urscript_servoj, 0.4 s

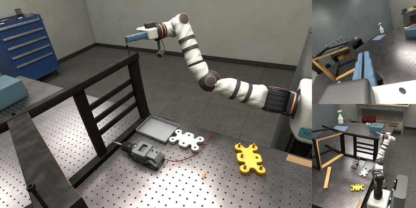R joints 121 66 59 28 -88 -25, 246 -705 391, 86 -52 0, -51 -85 -14, 3. Torso joints 515. Camera 876 -182 627, -68 -47 -56, -51 86 -10
servoj([2.1122, 1.1586, 1.0223, 0.4874, -1.5443, -0.4323])
rq_move(247)
set_torso([0.515])

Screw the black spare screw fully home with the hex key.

servoj([1.8926, 1.1221, 1.1771, 0.2543, -1.5196, -0.2191])
rq_move(249)
